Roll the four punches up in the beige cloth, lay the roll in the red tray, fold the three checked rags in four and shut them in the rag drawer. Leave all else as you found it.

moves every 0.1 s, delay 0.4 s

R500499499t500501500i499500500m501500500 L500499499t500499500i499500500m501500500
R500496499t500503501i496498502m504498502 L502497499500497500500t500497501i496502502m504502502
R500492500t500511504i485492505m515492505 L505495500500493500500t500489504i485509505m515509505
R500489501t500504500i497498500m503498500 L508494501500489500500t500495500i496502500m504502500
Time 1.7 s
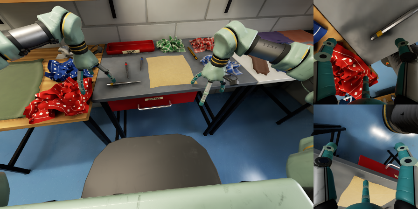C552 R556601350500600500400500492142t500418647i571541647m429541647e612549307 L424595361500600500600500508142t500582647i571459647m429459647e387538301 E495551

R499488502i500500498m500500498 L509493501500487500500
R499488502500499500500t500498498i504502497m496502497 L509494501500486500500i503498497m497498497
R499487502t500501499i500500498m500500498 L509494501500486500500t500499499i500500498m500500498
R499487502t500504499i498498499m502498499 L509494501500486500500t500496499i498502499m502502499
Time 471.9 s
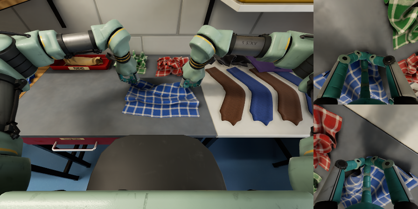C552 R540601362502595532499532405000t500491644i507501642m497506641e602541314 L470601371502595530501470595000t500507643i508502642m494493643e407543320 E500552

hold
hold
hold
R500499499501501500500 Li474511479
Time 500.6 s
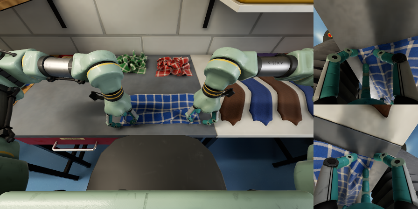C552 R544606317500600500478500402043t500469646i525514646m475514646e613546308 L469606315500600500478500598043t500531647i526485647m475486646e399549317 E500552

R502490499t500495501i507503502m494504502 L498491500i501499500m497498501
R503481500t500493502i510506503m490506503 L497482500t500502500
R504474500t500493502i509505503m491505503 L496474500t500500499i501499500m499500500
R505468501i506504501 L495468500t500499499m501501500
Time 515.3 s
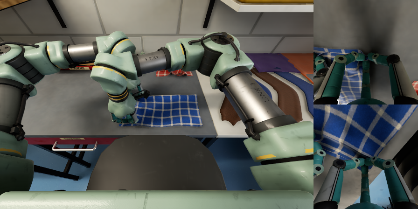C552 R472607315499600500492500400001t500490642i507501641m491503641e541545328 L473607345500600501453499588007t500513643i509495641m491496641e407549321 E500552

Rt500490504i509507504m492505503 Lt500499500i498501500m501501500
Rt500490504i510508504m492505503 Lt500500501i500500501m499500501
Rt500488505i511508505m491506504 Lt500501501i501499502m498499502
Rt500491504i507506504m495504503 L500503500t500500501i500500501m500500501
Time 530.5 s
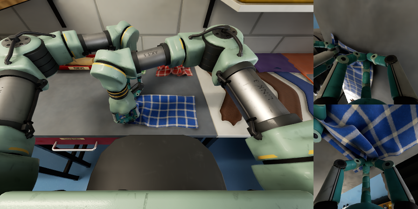C552 R472606317500600501532501405000t500489643i505504641m494505642e542539327 L473603345497593463452531582001t500511644i507498641m492498642e419544325 E500552

R504484499502503499500 L503488497
R504484498502502499500 L503488497502500500500
R504485498502502500500 L503489497502500500500
R503489498 L503492498
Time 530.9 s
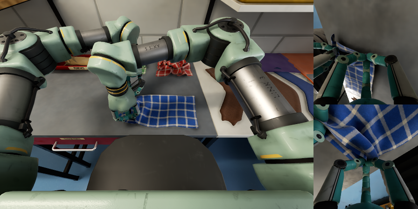C552 R474601316500600502530502405000t500489643i505504641m494505642e543535326 L474599345497594466452529583001t500511644i507498641m492498642e418542325 E500552

hold
hold
hold
hold
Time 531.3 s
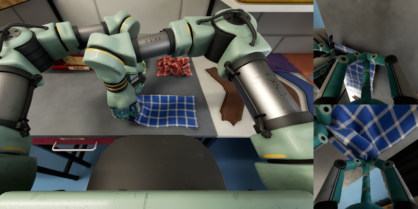C552 R475596316500600505527504404000t500489643i505504641m495505642e543532325 L475596344497595468452527584001t500511644i507498641m492498642e418540324 E500552

hold
hold
hold
hold
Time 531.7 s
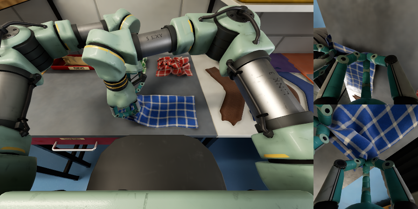C552 R475595316500600505527505404000t500489643i505504641m495505642e543532325 L475595344497595469452526584001t500511644i507498641m492498642e418540324 E500552

hold
hold
hold
hold
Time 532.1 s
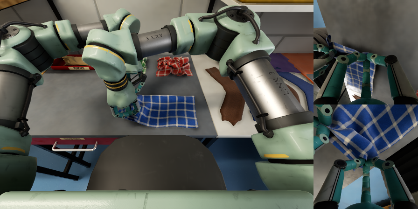C552 R475595316500600505527505404000t500489643i505504641m495505642e543532325 L475595344497595469452526584001t500511644i507498641m492498642e418540324 E500552

hold
hold
hold
hold
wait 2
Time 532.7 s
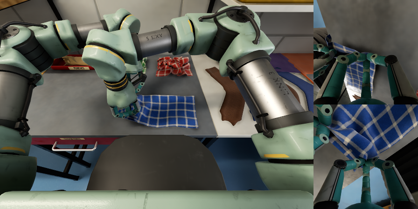C552 R475595316500600505527505404000t500489643i505504641m495505642e543532325 L475595344497595469452526584001t500511644i507498641m492498642e418540324 E500552

hold
hold
hold
Ri477486481
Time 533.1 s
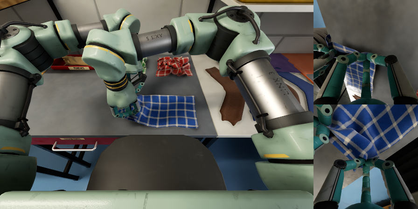C552 R475595316500600505527505404000t500489643i505504641m495505642e543532325 L475595344497595469452526584001t500511644i507498641m492498642e418540324 E500552

hold
hold
hold
hold
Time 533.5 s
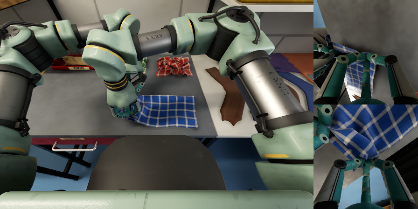C552 R475595316500600505527505404000t500489643i505503642m495504642e543532325 L475595344497595469452526584001t500511644i507498641m492498642e418540324 E500552

hold
hold
hold
hold
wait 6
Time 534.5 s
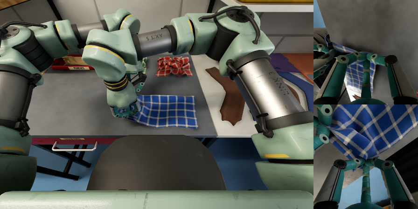C552 R475595316500600505527505404000t500489643i505503642m495504642e543532325 L475595344497595469452526584001t500511644i507498641m492498642e418540324 E500552

hold
hold
hold
hold
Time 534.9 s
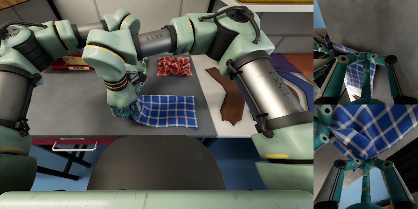C552 R475595316500600505527505404000t500489643i505503642m495504642e543532325 L475595344497595469452526584001t500511644i507498641m492498642e418540324 E500552

hold
R499504499499499500500 L500503499
R497509499 L498507500499500500500
R495514499498498500500 L497510500498500500500
R495515499498497500500 L496511501497500500500
R494515499498497500500 L497512501497500500500
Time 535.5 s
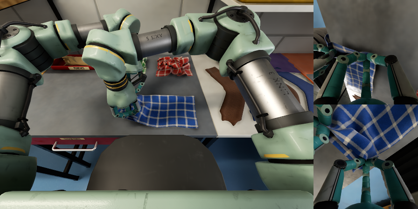C552 R475595316500600505527505404000t500489643i505503641m495504642e543532325 L475595344497595469452526584001t500511644i507498641m492498642e418540324 E500552

R495515499498497500500 L497512501497500500500
R495515499498497500500 L497512501497500500500
R495514499498497500500 L497511501
R496510499
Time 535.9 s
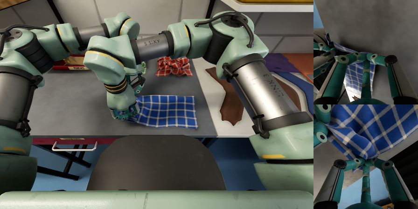C552 R473600316501600503529502404000t500489643i505503641m495504642e541536326 L474599345497594466452528583001t500511644i507498641m492498642e418542325 E500552

R498505499
L500500499
hold
hold
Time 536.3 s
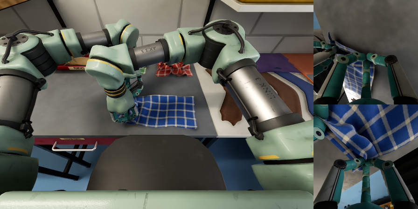C552 R471605316501600500532500405000t500489643i505503641m495504642e539539326 L473603345497593463452531582001t500511644i507498641m492498642e418545325 E500552

R500499499
R499499498t500516490i482489486m518489486
R498499498500500501500t500504498i497498498m504497498
R498500497t500493502i510506504m490505504
R497500497t500488503i516509505m485508505
R496499497i515509505m486507505
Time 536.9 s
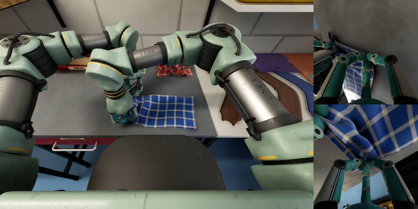C552 R471606316501600500533500406000t500489643i505503641m495504642e539540326 L473604345497593463452531582001t500511644i507498641m492498642e418545325 E500552

R495499497t500492501m491505502
R494498496i506503501
R493499495i505503501m498501500
R492499494t500499500i504503500m498501500
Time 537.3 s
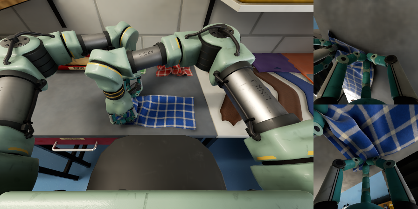C552 R470606315500600500533500406020t500480646i515509645m485509645e538540326 L473604345497593463452531582001t500511644i507498641m492498642e418545325 E500552

R493499495i503503500
R495498495t500497500i504504500m497502500
R497496497m498501500
R499492498500501500500t500496500i504503500m497502500
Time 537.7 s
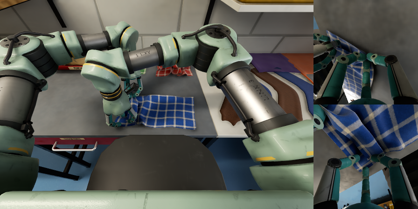C552 R467606314500600500533500406034t500475646i522512647m479512647e536540326 L473604345497593463452531582001t500511644i507498641m492498642e418545325 E500552

R501486499500502500500i501501500
R502479499500504500500t500496500i501500500m496502500
R503474499500505500500
R503472499500505500500m498501500
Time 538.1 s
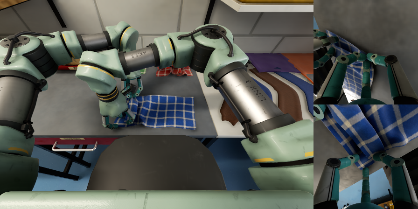C552 R465606313500600500533500406041t500473646i526515647m476514647e534540325 L473604345497593463452531582001t500511644i507498641m492498642e418545325 E500552

R503479500
R502487500
R502495499500501500500
hold
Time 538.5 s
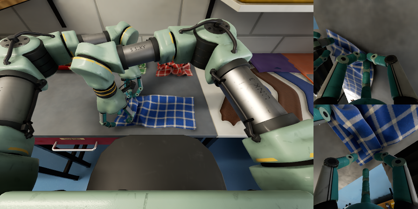C552 R466599313500600500529500404047t500468646i528516647m473516647e535535324 L473604345497593463452531582001t500511644i507498641m492498642e418545325 E500552

hold
hold
R503499502500508500500t500501500i499500500
R505499504500515500500
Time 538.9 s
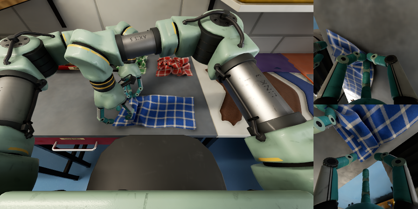C552 R466595313500600500527500404048t500468646i528516647m473516647e535533324 L473604345497593463452531582001t500511644i507498641m492498642e418545325 E500552

R507500506500521500500
R507500506501523500500i499499500m501499500
R507500506501523500500
R507501505501522500500
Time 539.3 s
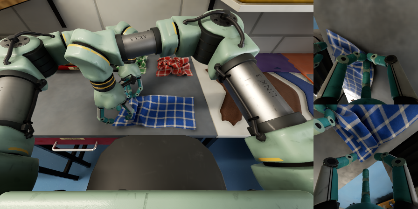C552 R467595314500600500520500402047t500469646i527516647m473516647e536533324 L473604345497593463452531582001t500511644i507498641m492498642e418545325 E500552

R507501505500521501500t500503499i495497498m505497498
R507502504500520501500t500501500i499500500m501500500
R506502505500519500500i501500500m499501500e506510503
R506502504500518500500t500498501i502501501m499501501
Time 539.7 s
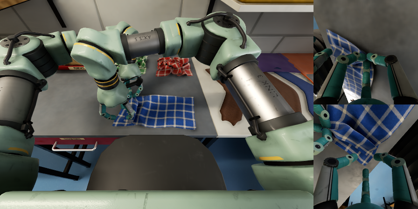C552 R469596316500600500494500400045t500469646i526515647m473515647e538534325 L473604345497593463452531582001t500511644i507498641m492498642e418545325 E500552

R505503504500516500500t500500501
R505503503500515500500
R505503503500513500500t500504499i495497499m505497499
R504503502500512500500t500501500i499500500m501499500
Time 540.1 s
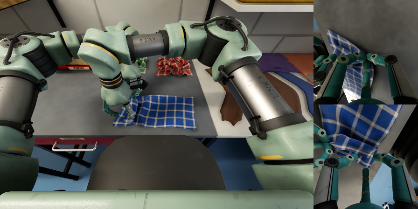C552 R470597318500600500472500404043t500470646i526515646m474515646e540537326 L473604345497593463452531582001t500511644i507498641m492498642e418545325 E500552

R504503502500510500500
R503503501500509500500m498501500
R502504501500507500500
R502504501501506500500
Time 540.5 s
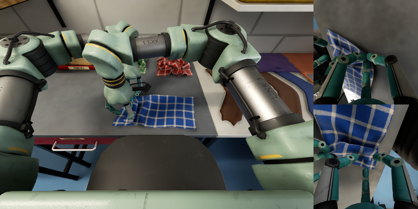C552 R472598319500600500458500409039t500472646i524513646m477513646e542539327 L473603345497593463452531582001t500511644i507498641m492498642e418545325 E500552

R502504501501505500500
R502505500500504500500
R501506500500504500500
R501507500
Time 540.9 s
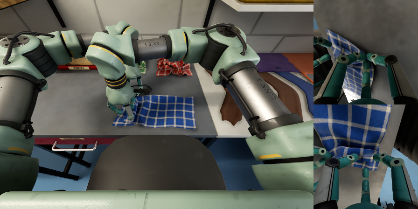C552 R472600320500600500449500414041t500471647i525514646m475514646e542540327 L473603345497593463452531582001t500511644i507498641m492498642e418545325 E500552

R501507500500503500500
R501507499500502500500
R501508499500502500500
R501508499
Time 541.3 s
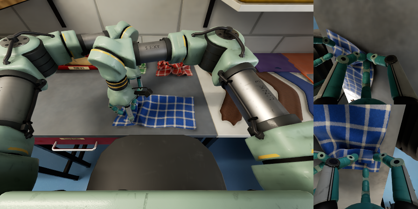C552 R473602321500600500445500416042t500471647i525514646m475514646e542542327 L473604345497593463452531582001t500511644i507498641m492498642e418545325 E500552

hold
R501502499
hold
hold
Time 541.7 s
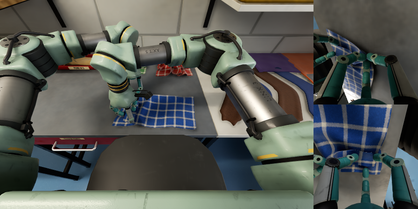C552 R473605321500600500444500417042t500471647i525514646m475514646e542544327 L473604345497593463452531582001t500511644i507498641m492498642e418545325 E500552

R501500499
R501501499
R501502499
R501503499
hold
Ri501500501
hold
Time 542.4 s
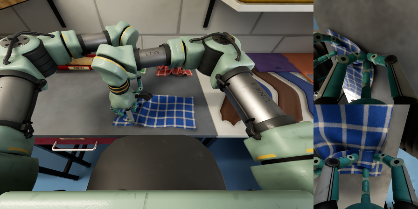C552 R473606321500600500444500417042t500471647i525514646m475514646e542545328 L473604345497593463452531582001t500511644i507498641m492498642e418545325 E500552

R501503499t500501499
Rt500504499i497498500m504498499
R500503499t500511496i488493495m513493495
R499503499t500519492i477487489m523487488
R497502500t500526487i469482480m531482480
R497501499t500522489i476486484
R497500499t500514494i485492491m515492491
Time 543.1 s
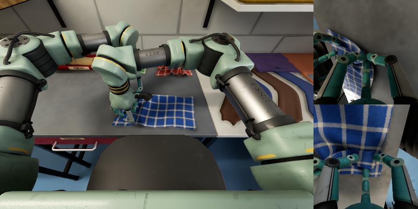C552 R473606321501600500444500417034t500475645i522513645m479512645e542545328 L473604345497593463452531582001t500511644i507498641m492498642e418545325 E500552

R498501498i486493492
R498502498t500513494i486493492m515491492
R498503498t500515494i485493493
R497503498t500511497i490496497m510495497 L501499500499500500500
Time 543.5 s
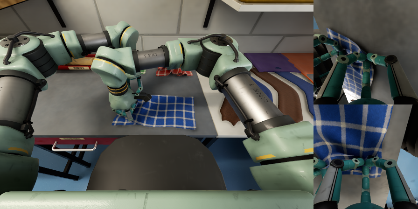C552 R472607321500600500443500418002t500488641i506503638m493504638e541546327 L473604345497593463452531582001t500511644i507498641m492498642e418545325 E500552

R497503499t500509497i492497498m508496498
R497503499t500507498i495498499m506496499
R497503499t500508497i492496496m508495496
R497503498t500509497i491495495m509494495 L500498499
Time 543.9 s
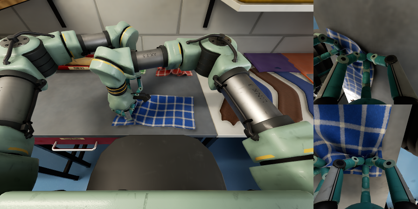C552 R471607321500600501443501418002t500488644i507503641m493504641e540545327 L473604345497593463452531582001t500511644i507498641m492498642e418545325 E500552

R497503498t500515492i483491488m517489488
R497503498t500520488i477487482m523485481
R496503498t500522486i476486480m525484479
R497502498i476486479m525485478
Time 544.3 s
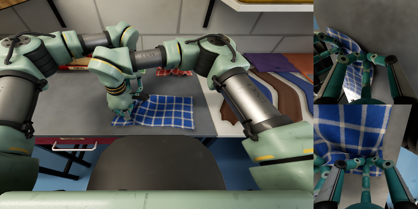C552 R470607321500600501443501418002t500490644i507504643m493505643e539545327 L473604345497593463452532582001t500511644i507498641m492498642e418545325 E500552

R497502498t500521486i477487480m526485478
R497503499
R498503499
hold
